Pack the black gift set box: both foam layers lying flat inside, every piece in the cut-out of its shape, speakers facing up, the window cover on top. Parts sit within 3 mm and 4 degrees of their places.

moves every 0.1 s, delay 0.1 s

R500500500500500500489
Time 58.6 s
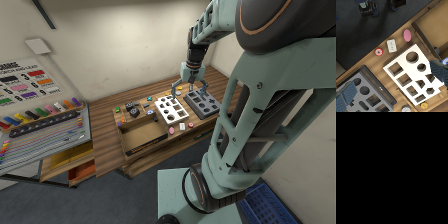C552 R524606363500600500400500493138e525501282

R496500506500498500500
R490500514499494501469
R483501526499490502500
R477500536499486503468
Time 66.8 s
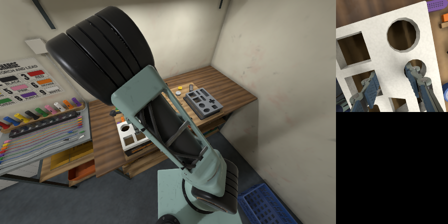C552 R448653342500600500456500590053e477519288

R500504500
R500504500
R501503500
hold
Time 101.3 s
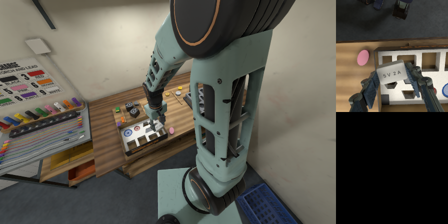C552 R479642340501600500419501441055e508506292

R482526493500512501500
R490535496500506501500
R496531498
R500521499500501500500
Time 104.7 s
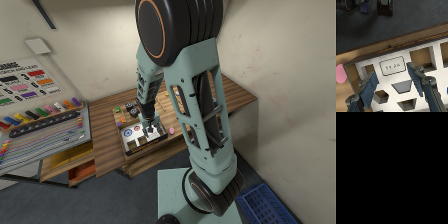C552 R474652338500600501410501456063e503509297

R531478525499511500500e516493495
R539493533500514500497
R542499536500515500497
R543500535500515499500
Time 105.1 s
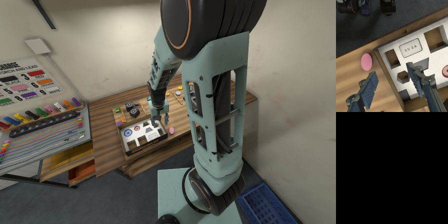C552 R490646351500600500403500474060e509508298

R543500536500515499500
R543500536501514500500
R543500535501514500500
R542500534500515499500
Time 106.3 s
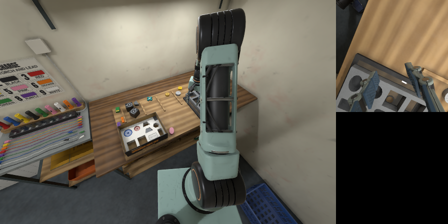C552 R547646397500600499409500541057e526526327

R543501535501515500497
R543500535501514500500
R542500535501514500500
R540500532501514500500
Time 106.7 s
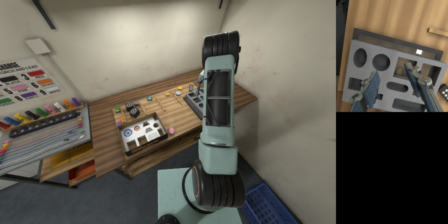C552 R566646412500600499420500560054e536540338

R535500529501512500500
R527500523501509500500
R518501515501506499500
R510500508501503499500
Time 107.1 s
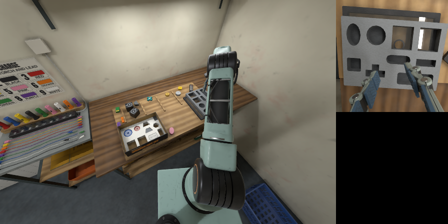C552 R578646422500600499430500571054e544554344

hold
hold
hold
R500500501 B500500501
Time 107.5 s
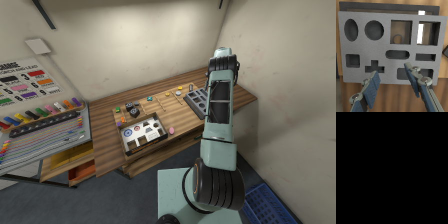C552 R579646423500600500431500572054e545555344

B503501509
R500500500 B507503523
B512506539
B516509553
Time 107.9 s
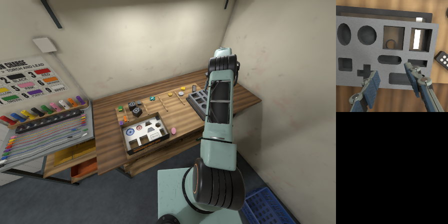C552 R579646423500600500430500572054e545555345

B519510562
B521510567
B521511568
B519510564
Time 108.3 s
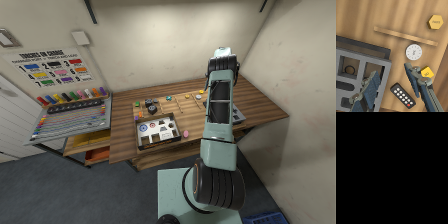C552 R579646423500600500430500572054e544555344

B517509556
B513507544
B509504530
B504502515
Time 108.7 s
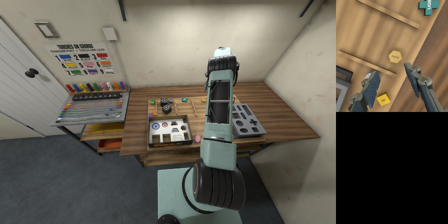C552 R579646423500600500430501572054e545555344

hold
hold
hold
hold
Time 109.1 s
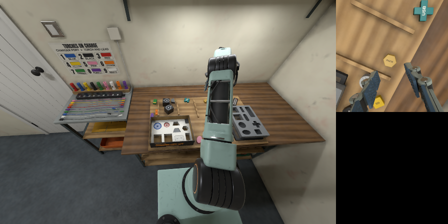C552 R579646423500600500430500572054e545555344

R501508498
R503516497500501499500
R502526497
R501531499
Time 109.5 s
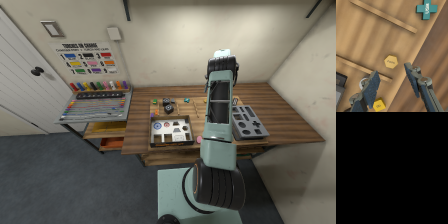C552 R580652422501600500431501572054e545557345

R500529500
R500522500
R500514500500500500500
R500508500
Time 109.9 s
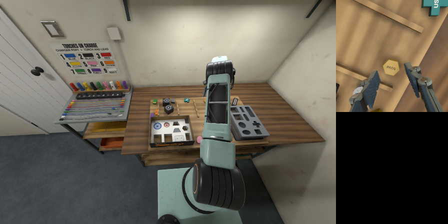C552 R580662422501600500431501572054e545562347

R500504500
hold
hold
hold
R500508499
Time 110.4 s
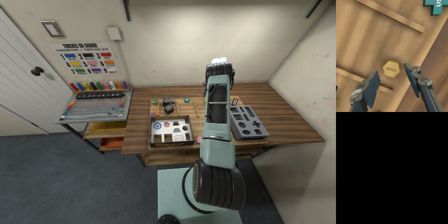C552 R580664422501600500431501572054e545563347

R500515499
R500515499
R500510500
hold
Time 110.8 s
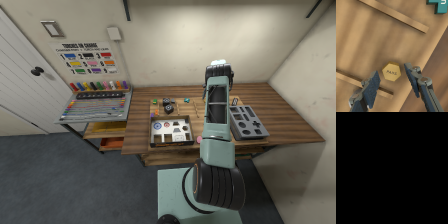C552 R580669421501600500431501572054e546565348

hold
R500500500500500500473
hold
hold
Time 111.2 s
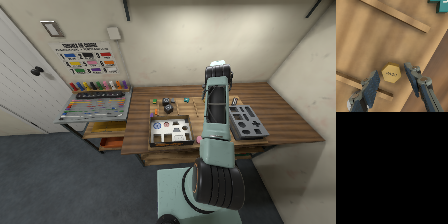C552 R580670421501600499431501572050e546566348

hold
hold
hold
hold
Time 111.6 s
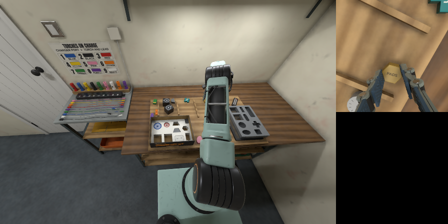C552 R580670421501600499431501572035e546566348

hold
R501488500
R501475500
R500461500
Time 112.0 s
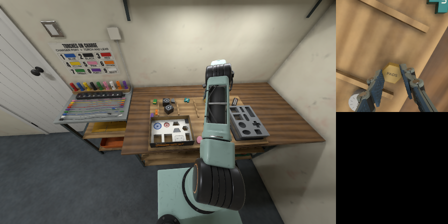C552 R580664422501600500431501572035e545562347

R499454498
R492454490499503500500
R484461480499506501500
R476477469500509500500
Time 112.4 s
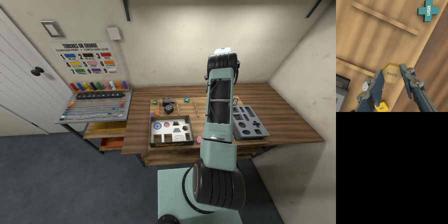C552 R577645417500600500434500575035e541547341

R471492461499511500500
R468499458499512500500
R468499458499512500500
R468499457499512500500
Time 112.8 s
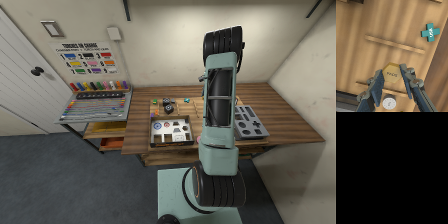C552 R563643400501600501449500586035e530529330

R468500457499512501500
R468500458499512501500
R468500459499512500500
R468500458498512500500
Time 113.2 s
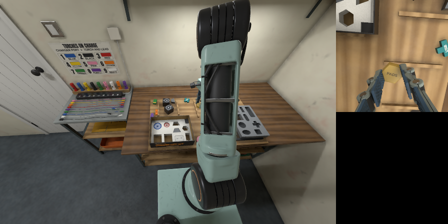C552 R549643381500600501466499594035e521518317

R468500458499512500500
R468500458499512500500
R469501459499512500500
R470507461499511501500
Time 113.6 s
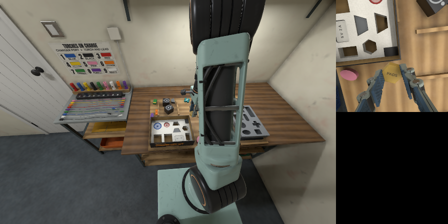C552 R535643363501600500484500599035e515510304

R474515465499510501500
R484526478499506500500
R493534491499503500500e490513522
R498530498
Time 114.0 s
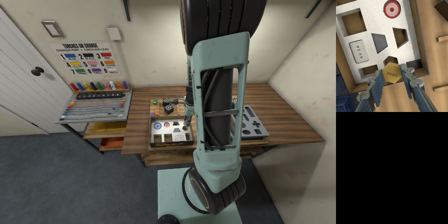C552 R527654352501600499494501600035e511511306

R500521500
R501511500
R500506500
R500503500
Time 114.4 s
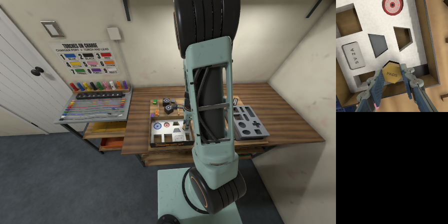C552 R527661352500600499494501600035e511515311

hold
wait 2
R500501500
R501502500500500501500
R501502500
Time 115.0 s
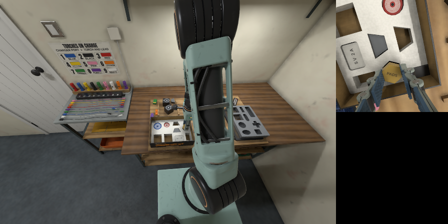C552 R527661352500600499494501600035e512515312

R500503500
R500504500
R500505500
R500505500
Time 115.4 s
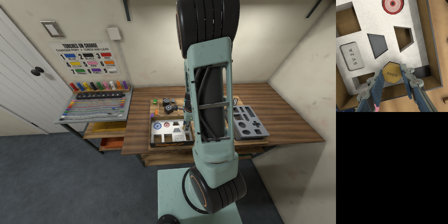C552 R527663352499600499494501600035e512516313

R500504500
R500502500
R500501500
hold
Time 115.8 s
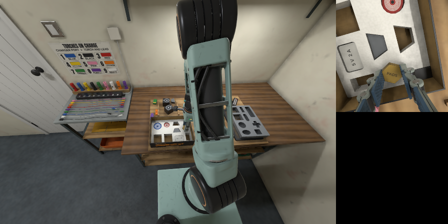C552 R527664352499600499494500600035e512517314

hold
R500500500500500500510
R500500500500500500508
hold
hold
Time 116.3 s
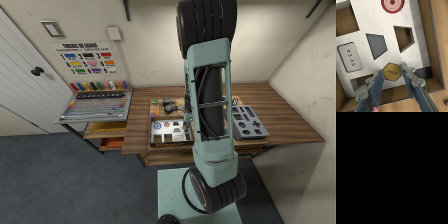C552 R527664352499600500494500600043e512517314

R500498500
R500489500
R499477500
R496464504
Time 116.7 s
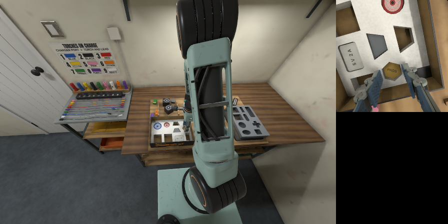C552 R527661352499600500494500600043e512514310

R492458510500500500504
R481469522500502500500
R471485534500503500505
R466496541499503499500
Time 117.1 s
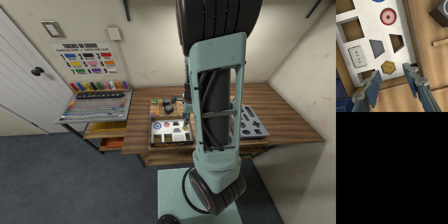C552 R521646359499600500496500600049e508511303

R465499541500503500503
R466500540500502500500
R466500540500502500503
R464501541501503500500
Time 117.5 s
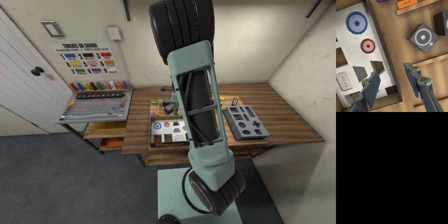C552 R506646377500600499500501600055e498520312

R465500541501503501503
R466500541501503501500
R467500541501503500503
R466500541501503500500
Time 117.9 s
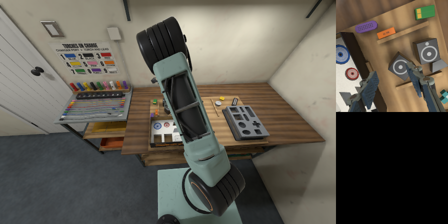C552 R491646395500600499505501600061e491532322

R466500541501503501503
R466501541501503501500
R467505540501503500500
R473519532
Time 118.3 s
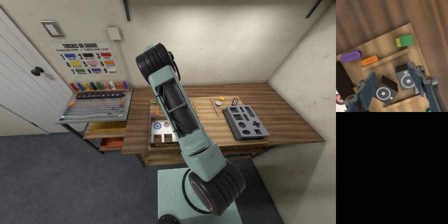C552 R476646413501600499509501600066e487551333

R482533523502501501500
R491536512502501501500
R497531504
R499521501
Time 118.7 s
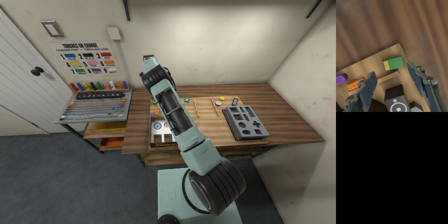C552 R469659421501600499511501599066e487566339

R501513501
R501506500
R500502500
hold
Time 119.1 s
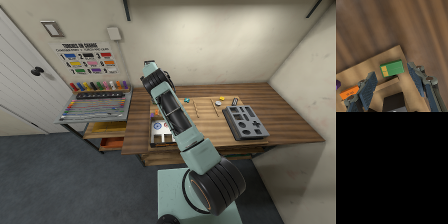C552 R469664421501600500511500599066e486567339

hold
R500508500
R501514500500499500500
R501514500
